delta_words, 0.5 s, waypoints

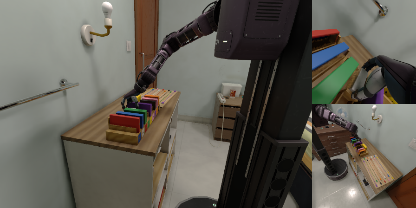R -132 332 823, 1 100 0, -99 1 17, 56, tips 13 0 105, 20 69 105, 5 69 105, -8 33 50, -18 33 44. Base. Camera 1214, 1 34 94, 100 -3 0

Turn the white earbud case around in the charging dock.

R left 1 up 65 tipaway 0 close 15t502531497i499488499m500488497r500501498l500501499 B500500500
